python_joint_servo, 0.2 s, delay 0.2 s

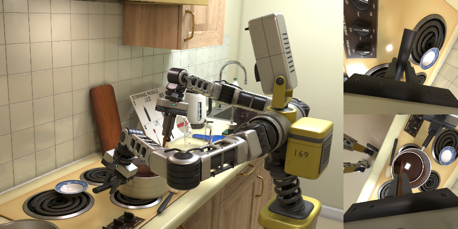R joints 98 -10 -71 70 -87 95 -54, 402 162 240, 3 24 -97, 70 69 19, 9. L joints 67 80 -68 109 -108 71 122, 465 402 93, 41 4 -91, 91 2 42, 23. Torso joints 465. Base. Camera -375 1341 673, 52 -81 -25, -83 -55 4
right.servo_j([1.715, -0.166, -1.241, 1.227, -1.525, 1.658, -0.941])
right.gripper.move(0.009)
left.servo_j([1.168, 1.401, -1.181, 1.907, -1.883, 1.232, 2.130])
left.gripper.move(0.023)
torso.move(0.465)
base.move(0.000, 0.000, 0.000)

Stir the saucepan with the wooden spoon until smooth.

right.servo_j([1.715, -0.166, -1.241, 1.227, -1.526, 1.658, -0.941])
right.gripper.move(0.000)
left.servo_j([1.168, 1.400, -1.181, 1.906, -1.885, 1.232, 2.136])
left.gripper.move(0.017)
